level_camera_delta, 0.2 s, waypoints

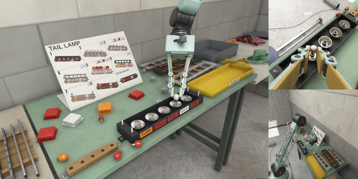R 157 373 671, -15 77 -62, -97 -1 23, 20. Base. Camera 444, -2 46 89, 100 5 0

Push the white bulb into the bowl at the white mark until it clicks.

R500501500503500499495 B500500500
